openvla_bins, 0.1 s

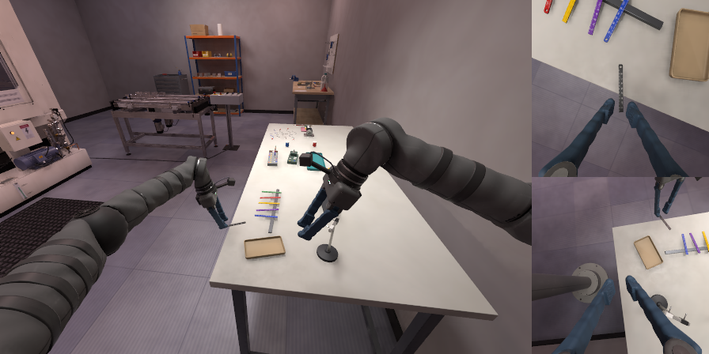R 98 126 518, -42 76 50, 10 -51 86, 22. L -170 178 835, 26 82 52, 12 50 -86, 24. Camera 601, 0 -86 -51

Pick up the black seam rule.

128 128 128 128 128 128 44 128 128 128 128 129 124 49
